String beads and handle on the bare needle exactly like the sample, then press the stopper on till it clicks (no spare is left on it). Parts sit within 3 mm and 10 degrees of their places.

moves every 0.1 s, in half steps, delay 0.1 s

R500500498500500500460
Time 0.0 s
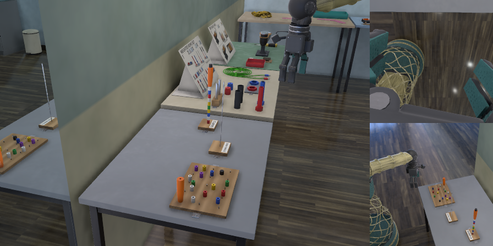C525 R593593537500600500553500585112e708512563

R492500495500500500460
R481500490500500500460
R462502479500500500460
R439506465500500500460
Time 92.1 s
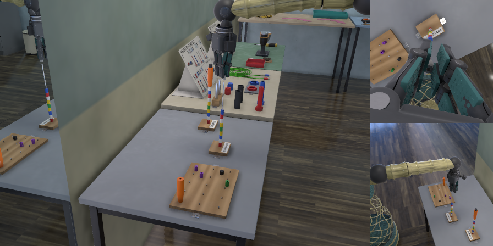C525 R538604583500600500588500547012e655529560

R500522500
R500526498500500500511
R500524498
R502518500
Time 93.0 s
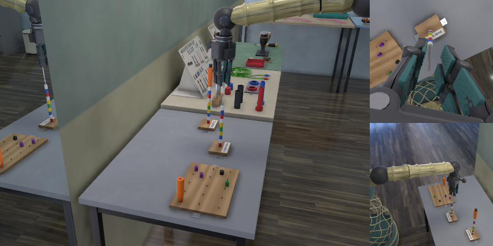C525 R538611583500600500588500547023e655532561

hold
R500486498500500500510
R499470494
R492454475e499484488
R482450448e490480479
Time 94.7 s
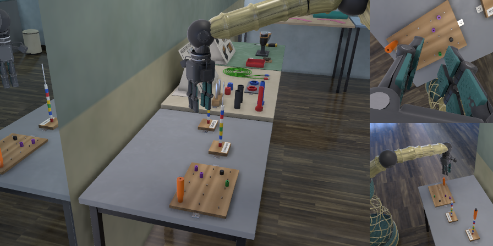C525 R514614521501600500588499547033e631526536

R466558411e452524458
R467564413e452528458
R469570421e452532458
R470578425e453538462
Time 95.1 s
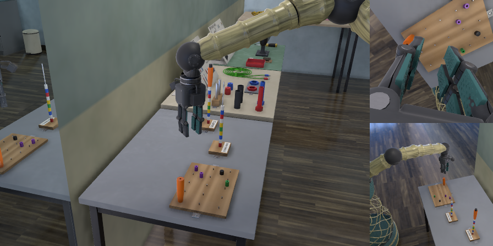C525 R506627501501600500588499547033e620531526

R475582438e457540468
R480584450e460542472
R487576467e472538481
R494564479e479532490
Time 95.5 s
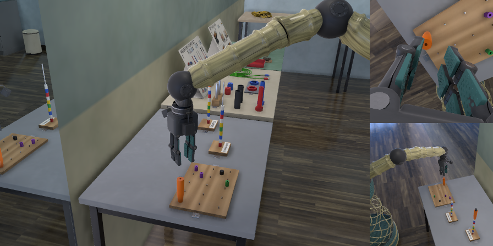C525 R501645489501600500588499547033e610540518

R497544492e488522497
R500526498e494512499
R500510500e498504502
Re500500502
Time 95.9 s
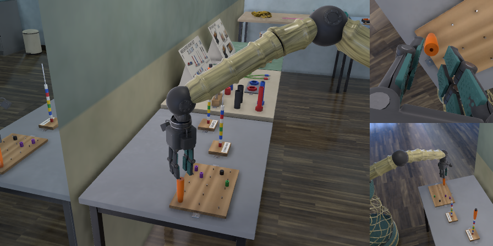C525 R501654487500600500588500547033e606546516

R500500500
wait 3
R502500500
hold
R500500502
hold
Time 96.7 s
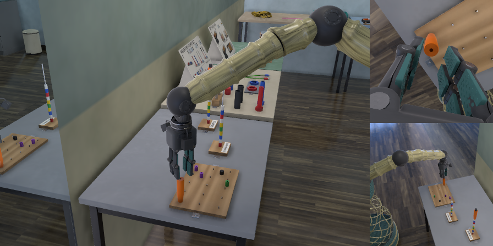C525 R501654487500600500588500547033e606546517

hold
hold
R500512500
R498528502
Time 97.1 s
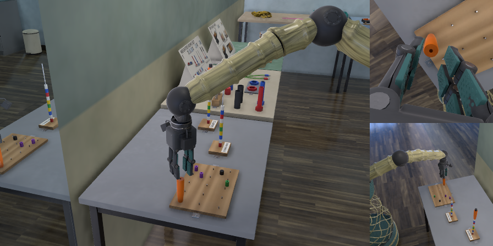C525 R501654487500600500588500547033e606546517

R496544502
R498550500e488528501
R500540498e492524503
R500526500
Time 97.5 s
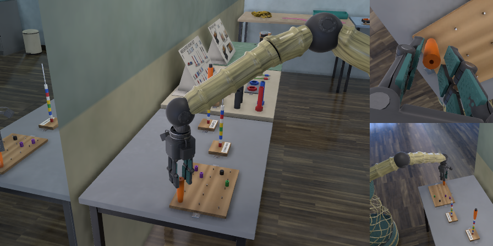C525 R500662488500600500588500547033e604551516

R500510500
hold
hold
hold
R500500500500500500467
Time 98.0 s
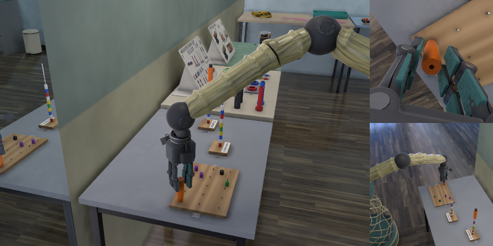C525 R500666487500600500588500547033e603553517

hold
hold
hold
R500496500
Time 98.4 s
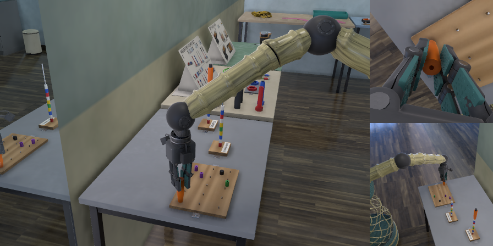C525 R500666488500600500588500547019e603553517

R500486500
R500470500
R502440500
R502416502e522458504
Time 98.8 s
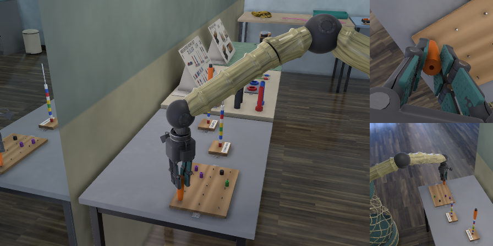C525 R500663488500600500588500547019e604551516

R505400508e527452508
R509394517e531450511
R512392525e537450513
R515396533e539452517
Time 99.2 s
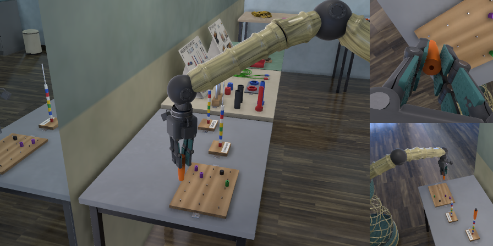C525 R501645489500600500588500547019e610540518

R518402544e540456522
R522406552e542460526
R525410560e544462528
R528414567e546464530
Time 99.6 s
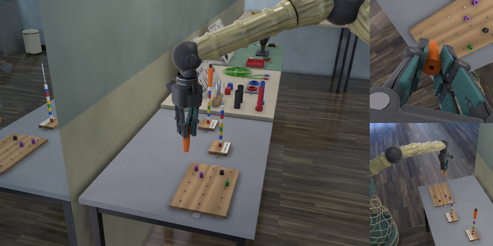C525 R505621499500600500588500547019e619530522

R532422571e547470532
R534430575e547476534
R533434583e547478536
R535442585e545482538
